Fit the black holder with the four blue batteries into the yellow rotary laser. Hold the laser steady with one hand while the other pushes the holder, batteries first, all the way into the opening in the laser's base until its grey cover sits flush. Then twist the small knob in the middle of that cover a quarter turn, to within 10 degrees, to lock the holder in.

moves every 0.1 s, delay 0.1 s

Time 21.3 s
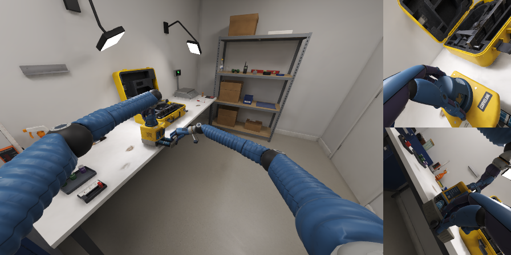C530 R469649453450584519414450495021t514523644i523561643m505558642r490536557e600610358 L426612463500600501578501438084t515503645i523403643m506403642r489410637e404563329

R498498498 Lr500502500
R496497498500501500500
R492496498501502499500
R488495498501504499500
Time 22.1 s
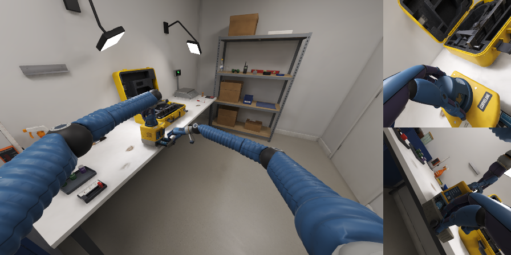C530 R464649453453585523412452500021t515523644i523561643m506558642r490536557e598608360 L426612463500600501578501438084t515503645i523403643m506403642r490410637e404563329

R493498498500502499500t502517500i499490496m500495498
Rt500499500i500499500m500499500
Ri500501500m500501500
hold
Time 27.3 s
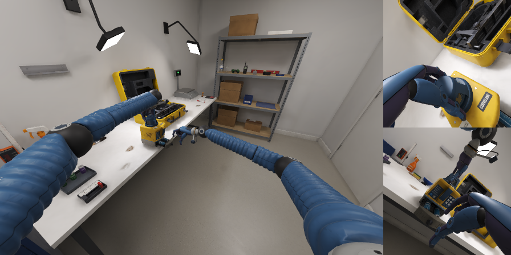C530 R474642447444581518431443545042t515499643i515577642m506534580r492532571e613615350 L426612464499600501579501438085t515504644i523403642m506403642r489410637e404563329

R500500499491513507500t500507501i500489500
R498501497490512508500t500510501i500496500
R499502497490512508500t499511501i500496500
R499501496490512508500t499512501
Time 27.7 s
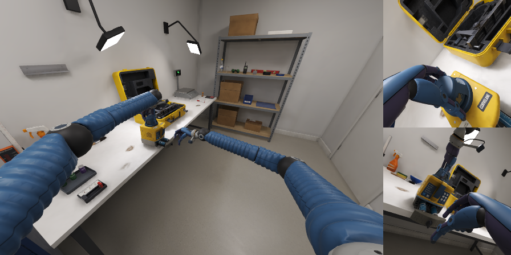C530 R474643447439577518447444564028t516507644i515566642m506535580r492532571e616614349 L426612464499600501579501438085t515503644i524403642m506403642r489410637e404563329

R499500497490513508500t499501500
R500501498491513508500t499503500i500495499m500499497r500500497
R499501498491513507500t499502500i500499500m500499500r499500500
R499501498491513507500t499505500r500500501
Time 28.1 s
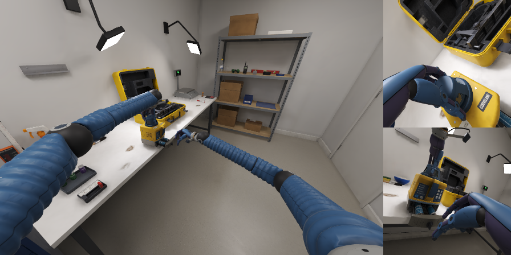C530 R474644447434573518466449579022t516512644i515562642m506536579r492532569e612629342 L426612464499600501578501438085t515503644i524403642m506403642r489410637e404563329

R499501498490513508500t499505500
R499502497490512508500t499505500i500501500
R499502497491512508500t499501500i500499500
R499502498491512508500t499504500i500496499m501498498r500500497
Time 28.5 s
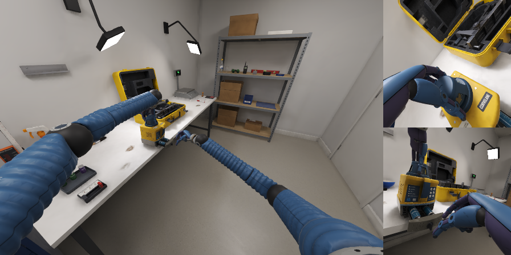C530 R474645446429568520486459590019t516516644i515564642m506536580r492532571e605644334 L426612464499600501578501438085t515503644i524403642m506403642r489410637e404563329

R498503499490512508500t499503500i500500501m500498501r500500499
R498504499489511508500t499504500i500498499m500499500
R497506499489510508500i500502500m500499501
R497506499489510509500r500500501
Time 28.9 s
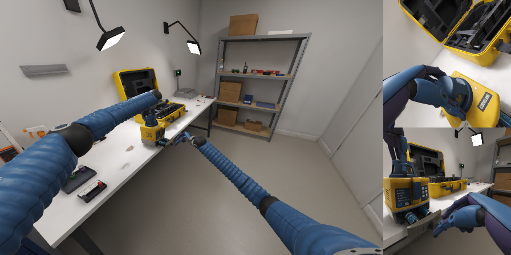C530 R474647446425562522506473596017t516517644i515562642m506536579r492532570e595655328 L426612464499600501578501438085t515503644i524403642m506403642r489410637e404563329

R497506499489510509500e476517488
R497506499489510509500e476515489
R497505499490510508500e476514490
R497506499491509507500
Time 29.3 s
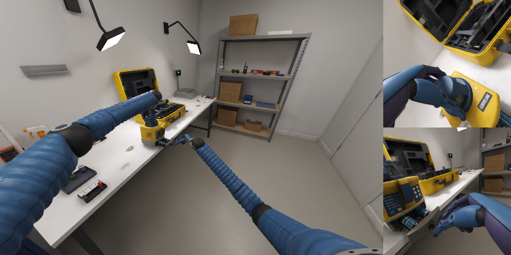C530 R473650447420555524522490597017t516517644i515564642m506536580r492532570e586663322 L426612464499600501578501438085t515503644i524403642m506403642r489410637e404563330

R498503500492508506500
R498502499494505504500
R499500499497503502500
hold
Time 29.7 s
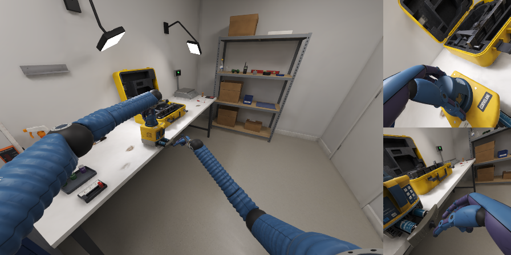C530 R472652447418552526531502595017t516517644i515564642m506536580r492532570e579667319 L426612464499600501578501438085t515503644i524403642m506403642r489410637e404563330

hold
R500498499500500500500
hold
R499498499
R496499499501501500500
R492500498501502500500
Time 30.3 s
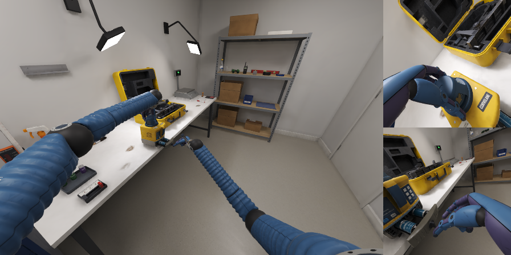C530 R472652447418551526532503595017t516517644i515564642m506536580r492532570e578668318 L426612464499600501578501438085t515503644i524403642m506403642r489410637e404563330

R486502499501503500500
R482501501501503500500
R480499504501502501500 Lt502470503i497524498
R479496506
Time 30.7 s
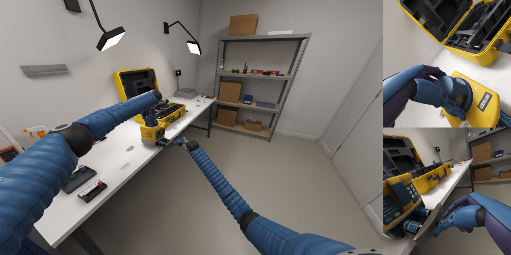C530 R466653448419551530535502594017t516517644i515564642m506536580r492532570e572669317 L426612464499600501578501438085t515503644i524403642m506403642r489410637e404563330

R479496507501501501500
R476496506501500502500t499504500i500497499
R476497507t499510501i501492498m501498497r500500497e480494509
R476496507501500501500t499515500i501488496m500500496r500500496e480494510
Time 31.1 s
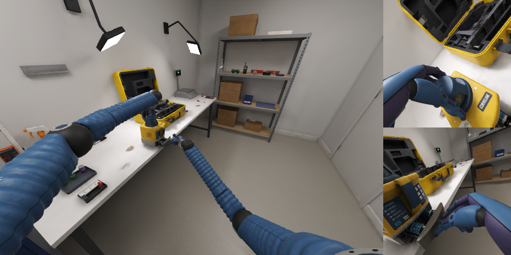C530 R458652451418548530536502593016t516518644i515563641m506536580r492532570e563669319 L426612464499600501578501438085t515503644i523403642m506403642r489410637e404563330

R477496508501500501500i501490497m500500496e481494510
R479497507501500502500t498495499i499508502m500499501r500500503e488492512
R483496505t499491499i499510503m500497503e495490513
R487497504t499490499i499510503e498490512
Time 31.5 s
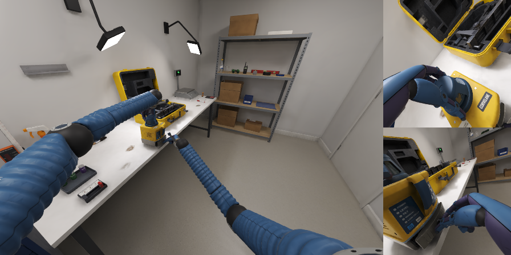C530 R449651454417547531535502594010t515523645i515559640m506537578r492532569e557666323 L426612464499600501578501438085t515503644i523403642m506403642r489410637e405563330

R491498502i500503501m500499501e496493508
R494498501m501499501e495496505
R496498500t498498499i500499500e495498503
R497498499500500500500e496499502
